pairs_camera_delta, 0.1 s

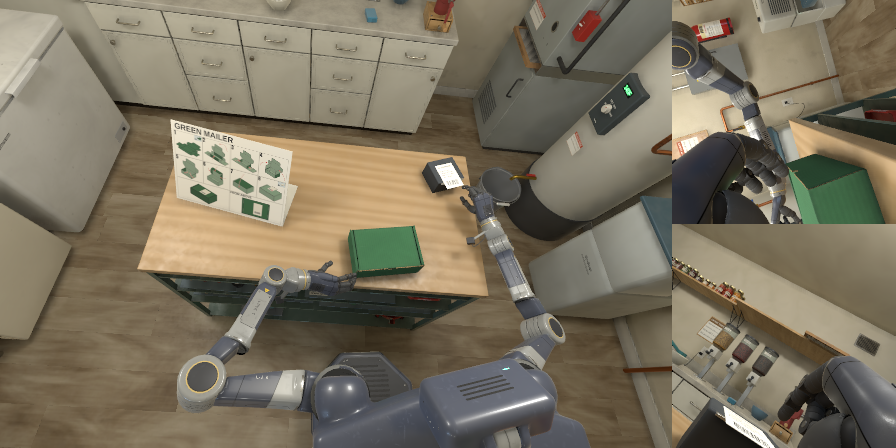R 493 -118 1228, -33 -51 79, -9 -82 -57, 19, tips 15 23 125, 15 70 125, 6 44 74, -10 40 66, -21 39 59. L 13 156 1025, 51 -38 77, -77 -59 22, 70, tips 15 -4 125, 21 -89 125, 4 -89 125, -12 -89 122, -27 -92 108. Base. Camera 1972, 9 -45 -89

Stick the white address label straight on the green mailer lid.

R: position x=-9 y=-11 z=+24 rotation rx=-0.1 ry=+0.2 rz=+0.4 grip=-1 thumb thumb_x=+0 thumb_y=+0 thumb_z=+0 index index_x=+0 index_y=+0 index_z=+0 middle middle_x=+0 middle_y=+0 middle_z=+0 ring ring_x=-1 ring_y=+0 ring_z=+0 little little_x=+0 little_y=+0 little_z=+0 | L: position x=+0 y=+0 z=+0 rotation rx=+0.0 ry=+0.1 rz=+0.0 grip=+1 thumb thumb_x=+1 thumb_y=+0 thumb_z=+0 index index_x=+0 index_y=+1 index_z=+0 middle middle_x=+0 middle_y=+0 middle_z=+0 ring ring_x=+0 ring_y=+1 ring_z=+0 little little_x=+0 little_y=+0 little_z=+0 | base forward=+0 left=+0 turn_left=+0.0
